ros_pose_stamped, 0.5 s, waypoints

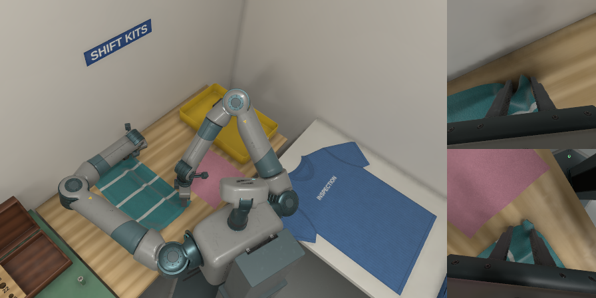R 371 32 824, 0 0 -100, -88 47 0, 40. L 712 149 822, 37 1 -93, 3 -100 0, 44. Base. Camera -284 413 2253, 46 -39 -80, -52 -85 11
right_pose: {position: {x: 0.3710, y: 0.0323, z: 0.8237}, orientation: {x: -0.513, y: 0.858, z: 0.000, w: 0.001}}
right_gripper: {position: 0.0403}
left_pose: {position: {x: 0.7122, y: 0.1490, z: 0.8217}, orientation: {x: -0.982, y: -0.014, z: -0.189, w: 0.001}}
left_gripper: {position: 0.0440}
base: {forward: 0.0000, left: 0.0000, turn_left: 0.000}

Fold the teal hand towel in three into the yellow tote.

right_pose: {position: {x: 0.3875, y: 0.0327, z: 0.8788}, orientation: {x: -0.560, y: 0.828, z: 0.000, w: 0.001}}
left_pose: {position: {x: 0.6790, y: 0.1793, z: 0.8806}, orientation: {x: -0.986, y: 0.070, z: -0.149, w: 0.013}}
